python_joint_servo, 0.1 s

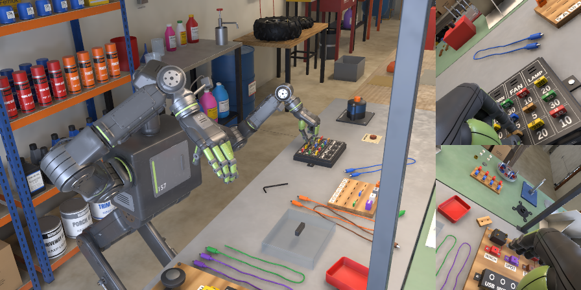R joints 136 38 -84 97 -81 101 -120, 420 -142 1185, 0 0 -100, 100 0 0, 96, tips 15 -12 123, 21 106 124, 4 106 125, -13 107 122, -28 104 102. L joints -28 53 79 106 71 -98 -12, 245 615 909, 5 1 -100, -97 -22 -5, 0, tips 16 -39 123, 18 -54 126, 7 -45 63, -10 -43 56, -22 -42 51. Torso joints 289. Base. Camera 1031 -796 1676, -61 67 -44, 76 65 -5
right.servo_j([2.375, 0.657, -1.468, 1.685, -1.422, 1.755, -2.093])
right.gripper.move(0.096)
right.move_thumb(0.015, -0.012, 0.123)
right.move_index(0.021, 0.106, 0.124)
right.move_middle(0.004, 0.106, 0.125)
right.move_ring(-0.013, 0.107, 0.122)
right.move_little(-0.028, 0.104, 0.102)
left.servo_j([-0.494, 0.930, 1.387, 1.855, 1.245, -1.715, -0.205])
left.gripper.move(0.000)
left.move_thumb(0.016, -0.039, 0.123)
left.move_index(0.018, -0.054, 0.126)
left.move_middle(0.007, -0.045, 0.063)
left.move_ring(-0.010, -0.043, 0.056)
left.move_little(-0.022, -0.042, 0.051)
torso.move(0.289)
base.move(0.000, 0.000, 0.000)

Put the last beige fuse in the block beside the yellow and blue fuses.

right.servo_j([2.375, 0.656, -1.468, 1.684, -1.421, 1.755, -2.093])
left.servo_j([-0.502, 0.924, 1.382, 1.856, 1.240, -1.722, -0.208])
left.move_thumb(0.020, -0.069, 0.108)
left.move_index(0.023, -0.022, 0.107)
left.move_middle(0.007, -0.045, 0.064)
left.move_ring(-0.010, -0.043, 0.057)
left.move_little(-0.022, -0.042, 0.052)
